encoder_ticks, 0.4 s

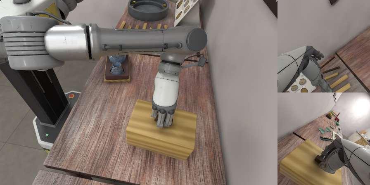R joints 110 50 -108 62 -91 102 -65, 712 -323 152, 0 -3 -100, -3 -100 3, 11, tips 16 38 134, 25 65 135, 6 65 135, -11 44 65. L joints 91 77 -53 115 83 -90 59, 624 280 306, 3 0 -100, -100 0 -3, 104, tips 9 10 133, 25 -112 135, 6 -113 135, -11 -113 131. Torso joints 572. Camera 682 -624 608, -12 64 -76, 98 22 3
3305,2621,817,2748,1010,3211,1310,11,16,38,134,25,65,135,6,65,135,-11,44,65,3086,2929,1445,3361,2995,1030,2724,104,9,10,133,25,-112,135,6,-113,135,-11,-113,131,572

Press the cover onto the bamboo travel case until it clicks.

3403,2685,857,2896,991,3191,1180,0,18,64,123,24,52,130,6,51,128,-11,45,61,3086,2929,1445,3361,2994,1030,2724,104,9,10,133,25,-112,135,6,-113,135,-11,-113,131,572
